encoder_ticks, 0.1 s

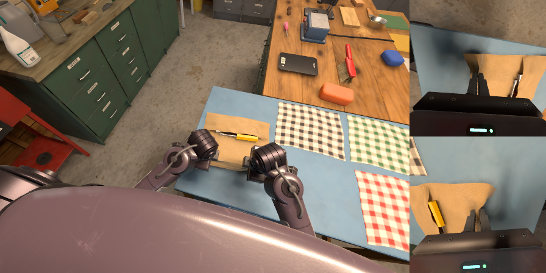R joints -11 12 -27 124 -8 -97 -55, 378 -89 925, 24 1 -97, -97 -4 -24, 10. L joints -9 14 -31 124 -6 -98 -47, 372 82 923, 24 1 -97, 97 4 24, 2. Torso joints 822. Base. Camera 119 19 1518, 50 14 -86, 27 -96 0
1927,2183,1735,3463,1961,946,1422,10,1947,2211,1690,3460,1977,937,1510,2,822,0,0,2048

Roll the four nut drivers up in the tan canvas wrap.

1917,2154,1746,3449,1966,910,1408,5,1933,2178,1709,3443,1974,910,1471,0,822,0,0,2048
